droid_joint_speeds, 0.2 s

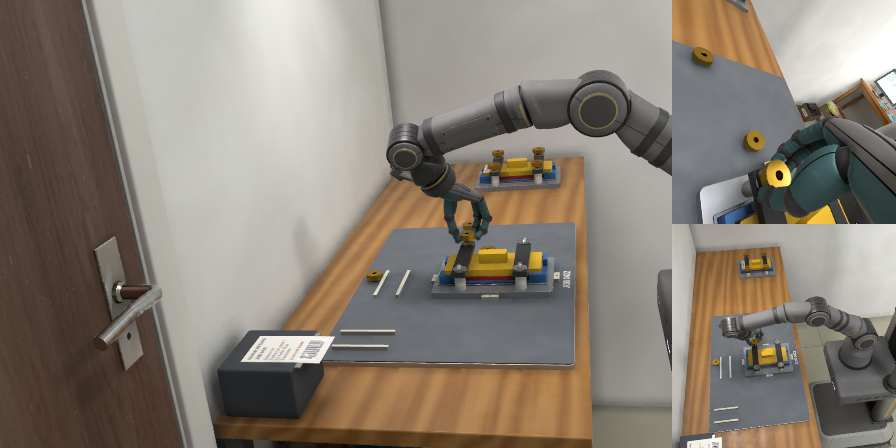R joints -3 44 -6 61 -19 104 142, 497 -74 836, 0 0 -100, -81 -59 0, 22, tips 14 21 104, 20 56 105, 5 56 105. Torso joints 389. Base. Camera 285 1287 1338, 30 -90 -31, -95 -27 -14

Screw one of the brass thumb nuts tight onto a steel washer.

[-0.03, -0.07, 0.02, 0.13, -0.09, -0.12, -0.15, 0.75, -0.007, -0.053, 0.013, 0.005, 0.026, 0.006, 0.000, 0.025, 0.009, 0.000, 0.000, 0.000, 0.00]
